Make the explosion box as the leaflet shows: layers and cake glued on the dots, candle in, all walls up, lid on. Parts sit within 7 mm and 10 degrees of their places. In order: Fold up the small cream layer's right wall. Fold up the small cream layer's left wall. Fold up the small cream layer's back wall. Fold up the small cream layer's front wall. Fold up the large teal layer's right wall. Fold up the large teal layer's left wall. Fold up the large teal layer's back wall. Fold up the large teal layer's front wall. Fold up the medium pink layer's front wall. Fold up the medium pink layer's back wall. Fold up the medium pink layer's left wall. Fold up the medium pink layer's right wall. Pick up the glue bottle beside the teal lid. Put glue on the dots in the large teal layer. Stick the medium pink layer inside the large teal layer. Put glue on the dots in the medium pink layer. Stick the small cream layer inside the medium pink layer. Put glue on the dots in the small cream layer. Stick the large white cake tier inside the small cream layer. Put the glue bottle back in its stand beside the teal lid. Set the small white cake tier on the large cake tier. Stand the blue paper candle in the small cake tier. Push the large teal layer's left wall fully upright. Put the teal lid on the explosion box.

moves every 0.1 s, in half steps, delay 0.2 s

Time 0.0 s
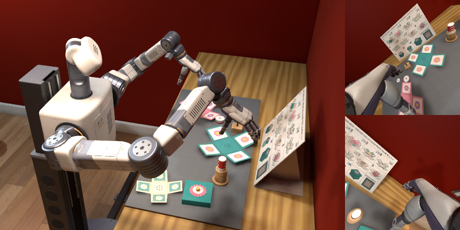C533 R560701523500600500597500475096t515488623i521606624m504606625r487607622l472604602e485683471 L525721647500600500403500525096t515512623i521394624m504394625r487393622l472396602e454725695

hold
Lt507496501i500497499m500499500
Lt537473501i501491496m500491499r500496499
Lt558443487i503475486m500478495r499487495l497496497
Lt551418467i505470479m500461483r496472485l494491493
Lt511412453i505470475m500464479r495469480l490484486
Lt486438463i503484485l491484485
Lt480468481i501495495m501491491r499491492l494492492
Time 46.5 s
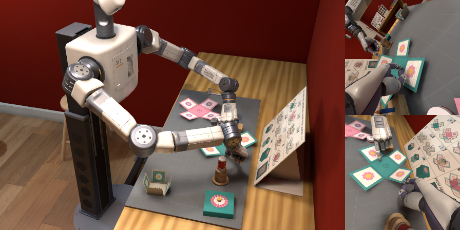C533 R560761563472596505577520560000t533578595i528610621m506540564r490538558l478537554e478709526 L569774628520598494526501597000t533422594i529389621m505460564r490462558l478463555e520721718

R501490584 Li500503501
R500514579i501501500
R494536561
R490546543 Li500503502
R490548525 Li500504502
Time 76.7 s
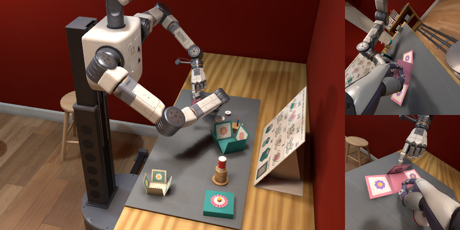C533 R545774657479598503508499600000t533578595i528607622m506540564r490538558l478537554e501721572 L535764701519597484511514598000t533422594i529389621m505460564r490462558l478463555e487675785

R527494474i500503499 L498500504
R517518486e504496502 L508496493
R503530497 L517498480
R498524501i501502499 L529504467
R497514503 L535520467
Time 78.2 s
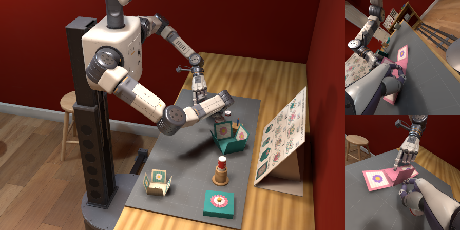C533 R549775652480598502508500600000t533578595i529610621m506540564r490538558l478537554e502720572 L539776697519597484511514598000t533422594i528388621m505460564r490462558l478463555e483700782

hold
Li502503501
Li501504501
hold
R500498500 L500500500i501503501
R498496501 L499488493i501504501
L498472489
L492458497
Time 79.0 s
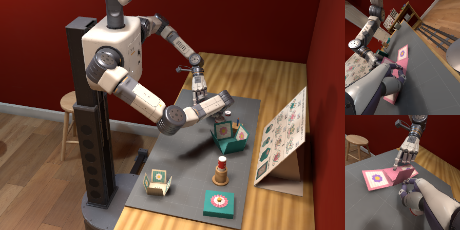C533 R549775652480598502508500600000t533578595i529610621m506540564r490538558l478537554e502720572 L539775697519597484511514598000t533422594i529389621m505460564r490462558l478463555e484699782

R502492499 L485452510
R503466497 L470452523i499498500
R505438496 L464454529
R505418496 L474456522
R502416499 L492458509
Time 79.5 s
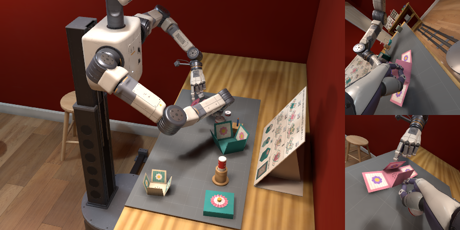C533 R550770652480598502508500600000t533578595i529610621m506540564r490538558l478537554e503717570 L534764699519597484511514598000t533422594i529391622m505460564r490462558l478463555e487676785

R491438508 L508466493i500499499
R479464518 L520476483e498520501
R468488528e503496500 L529488472498502501500e485586507
R465506530e500502503 L536504471e471642506
R476526521 L527526482500498500500e472634498
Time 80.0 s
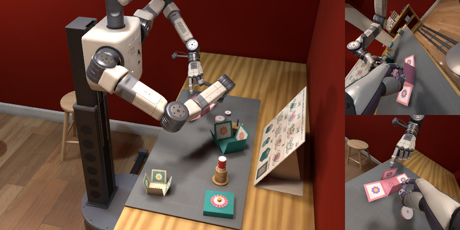C533 R547755654480598502508500600000t533578595i529610621m506540564r490538558l478537554e505713568 L534756698519597484511514598000t533422594i529390621m505460564r490462558l478463555e488672784

R492538507 L509540495e482580494
R514528488 L486528512
R530514474 L469512522
R539506466 L460504530e540362494
R538500467 L462502530
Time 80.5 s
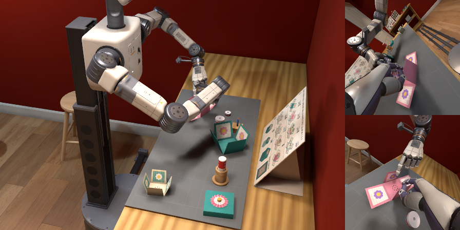C533 R545761656480598502508500600000t533578595i529610621m506540564r490538558l478537554e504715569 L537761697519597484511514598000t533422594i529390621m505460564r490462558l478463555e485682785

R526476478 L480478526
R511458491 L492458512
R502466499 L497466505
hold
L500500500501500502500
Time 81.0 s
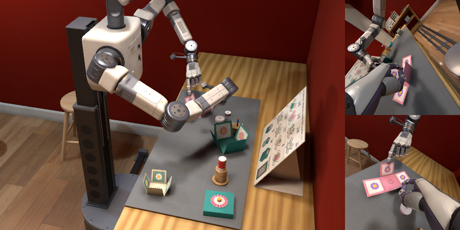C533 R552756650480598502508500600000t533578595i529610621m506540564r490538558l478537554e505712568 L531756702520597484511514598000t533422594i529390621m505460564r490462558l478463555e489660783

L502500499
R500500500
hold
hold
R486502496498502491500 L506500498505492509500
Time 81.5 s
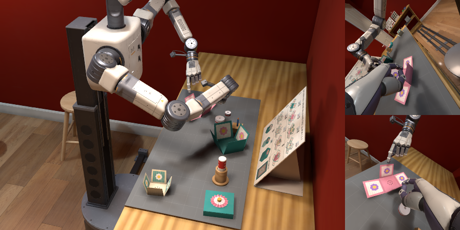C533 R552755650480598502508500600000t533578595i529610621m506540564r490538558l478537554e505712568 L530756702519597485511513599000t533422594i529390621m505460564r490462558l478463555e489660783

R471504491496504483500 L513500497510484521500
R457504484496506480500 L518500493512480526500
R450504479497506479500 L519500491515478527500
R449506481497506479500 L518500490515478527500
R447506482497506479500e468502448 L519500491512480526500
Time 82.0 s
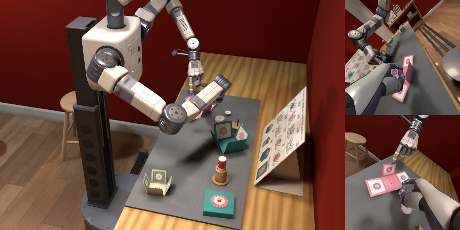C533 R546756648491600500512501599000t533578595i529610621m506540564r490538558l478537554e500713558 L532756702507600493498507600000t533422594i529390621m505460564r490462558l478463555e499654777

R447508482497506479500 L520502493512480526500e549478462
R449506484497504479500 L519502494512480526500e544486465
R449508484496504480500 L518504493514478525500e542488463
R449508484496506480500 L519506491514478525500
R450508482496506480500 L519506491514480525500
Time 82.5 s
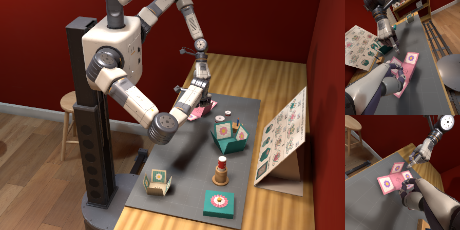C533 R533757644511599497517501599000t533578595i529610621m506540564r490538558l478537554e491715546 L536756700483598504480492598000t533422594i529390621m505460564r490462558l478463555e512648767

R450510482497506479500 L519508494512480526500e538500467
R450514482497506479500 L516510497512480526500e533506471
R450516485497506479500 L513514497514480525500e533510471
R460518487494504478500 L510514496514480525500e530508471
R471518491496504480500 L507512499513480524500e526510475
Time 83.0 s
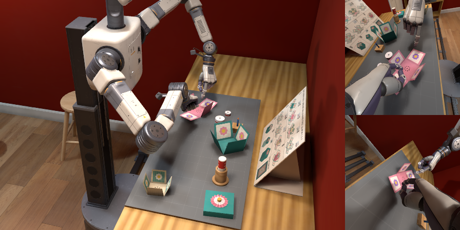C533 R521760639529595493522500597000t533578595i529610621m506540564r490538558l478537554e479720539 L540758699459591510466474591000t533422594i529390621m505460564r490462558l478463555e521648758

R486512496497504487500 L504506499507488515500
R494506500499502496500 L502502499502494506500
L500500500
R500500500 L501500502500500500500
hold
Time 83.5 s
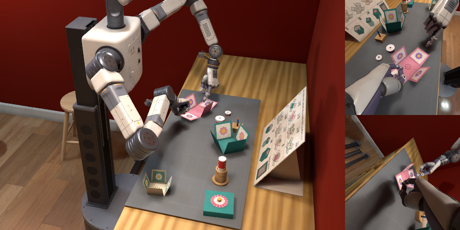C533 R516763637540591490525500597000t533578595i529610621m506540564r490538558l478537554e474724539 L541760698446583511460463584000t533422594i529390621m505460564r490462558l478463555e525650755

L500500500
R502514499 L499516498
R502540499 L497546497
R500554497 L497560497502502499500
R503548497 L499550498e519528486
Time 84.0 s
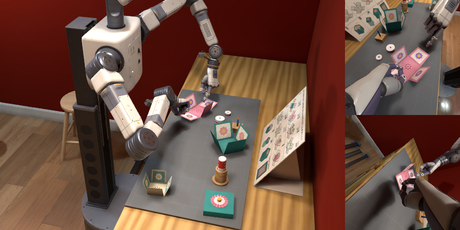C533 R516765637539591490525500597000t533578595i529610621m506540564r490538558l478537554e473725539 L540762698446583511461463584000t533422594i529390621m505460564r490462558l478463555e527652754

R503530500 L500528500e514514485
R504514505 L498514501e508504491
R504504507 Li498499500e509500486
R508500509 L497512503
R511490509 Li497499500
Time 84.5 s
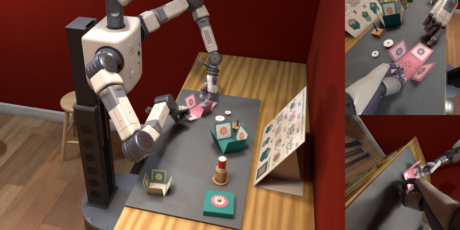C533 R517773637539591490525500597000t533578595i529610621m506540564r490538558l478537554e471728540 L541770698447584511461464585000t533422594i531391621m505460564r490462558l478463555e529656752

R512470511
R517456520i499500500
R526452530 L494510502505500503500i496497500
R534456539 Li495497500
R541464544 L497510503i495496499
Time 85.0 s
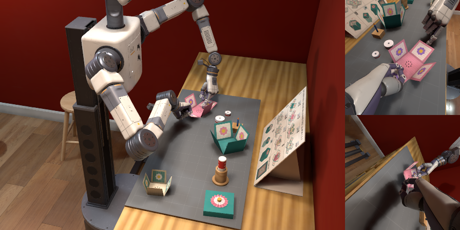C533 R520767641540591490525500597000t533578595i529610621m506540564r490538558l478537554e478726544 L541770697448585510460465585000t533422594i531392622m505460564r490462558l478463555e529656752

R543480547
R542498546
R538518541 Li495496498
R530532532 Li495495498
R522540523
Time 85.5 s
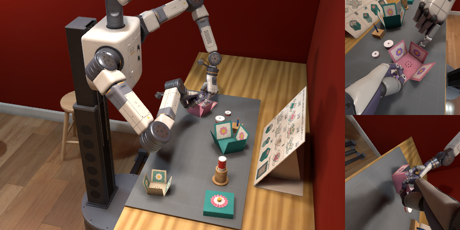C533 R529761652539591490525500597000t533578595i528610621m506540564r490538558l478537554e488726555 L541770697447584510460466585000t533422594i530392622m505460564r490462558l478463555e529657752

R513538512 Li494495498
R504536505i501500500
R496534495e489508494 Li494495498
R495528491 L504502507
L512484516e491488508
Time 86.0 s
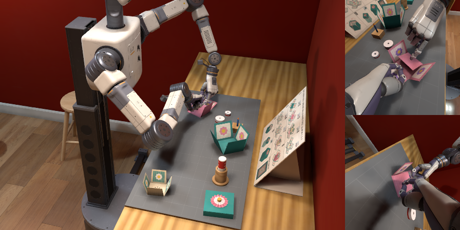C533 R533770657539591490525500597000t533578595i529610621m506540564r490538558l478537554e487730559 L540770697447584510461466585000t533422594i529391621m505460564r490462558l478463555e529657752

L528472532i495496499
L545468551i502501501
Ri501498501 L556478568i504503501
L566494576i505504501
Ri501497502 L552516560e510518494
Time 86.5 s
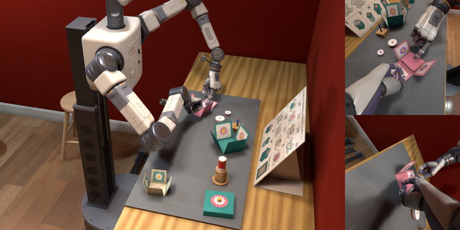C533 R532772656540591491525499597000t533578595i528612621m506540564r490538558l478537554e487730557 L547765705447584512461463584000t533422594i525387620m505460564r490462558l478463555e524656758

L525534529e536498456
L503534500e542486442
Ri501497501 L495522491e525488462
Ri501496501 L492508491e508496488
L490504495e498500501
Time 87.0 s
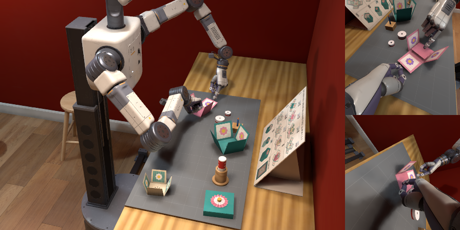C533 R533772656540591491525499597000t533578595i529612621m506540564r490538558l478537554e487730558 L555770714446583512461463584000t533422594i529390621m505460564r490462558l478463555e530656751

Ri501496501 L488492492e494496508
Ri502497501 L487474488e485486516
L483458478e477474520
Ri501497501 L475452468i500500501e474474522
L467456462e474478522
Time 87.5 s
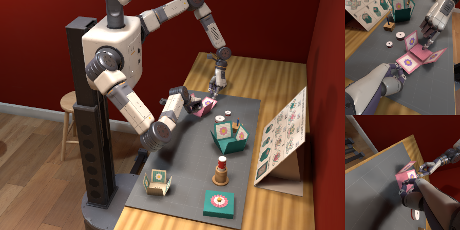C533 R533772656540591491525499597000t533578595i529611621m506540564r490538558l478537554e486730557 L552767712446584512461463584000t533422594i529390621m505460564r490462558l478463555e527654753

L462464456e479486518
Ri501496501 L458480452e488494510
L458498449e505492490
L463516455i501499499
L471530467
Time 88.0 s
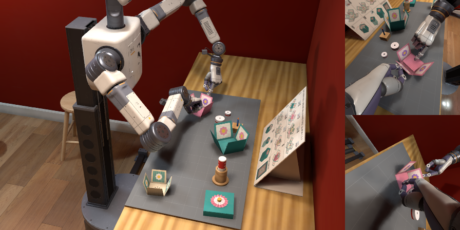C533 R532772656540591491525499597000t533578595i529610621m506540564r490538558l478537554e487730557 L543758701447584512461463584000t533422594i528390622m505460564r490462558l478463555e523650756

L488520486
L508490509
R500498497 L526474530i500501500
R498484494 L539480545
R490474485i501497501 L537492542
